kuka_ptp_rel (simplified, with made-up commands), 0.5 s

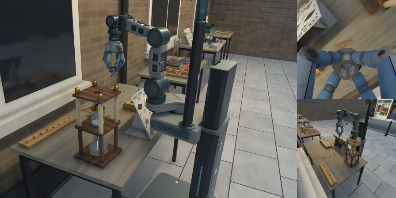R joints -58 57 -6 93 1 92 -13, 443 144 438, 0 0 -100, 98 22 0, 34, tips 0 -25 157, 26 0 157, 0 27 157, -27 0 157. Torso joints 594. Base. Camera -442 1252 835, 46 -80 -39, -85 -52 6

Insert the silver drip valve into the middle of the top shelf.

PTP_REL {A1 -9.66, A2 -6.75, A3 4.00, A4 -15.49, A5 -1.47, A6 11.49, A7 13.85}
GRIP(18.7)
